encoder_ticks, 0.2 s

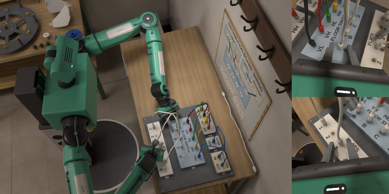R joints 70 83 -88 134 98 -34 -29, 434 -224 55, 27 70 -66, 93 -37 0, 32. L joints 96 19 -112 110 50 -29 51, 539 -127 58, 30 -69 -66, -92 -40 0, 32. Torso joints 605. Base. Camera 463 -792 1542, -4 50 -87, 99 -7 -9
2850,2987,1044,3570,3158,1666,1717,32,3140,2269,779,3302,2616,1720,2626,32,605,0,0,2048

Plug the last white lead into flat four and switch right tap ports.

2866,3046,1074,3580,3254,1625,1643,32,3170,2301,780,3341,2641,1716,2619,32,605,0,0,2048
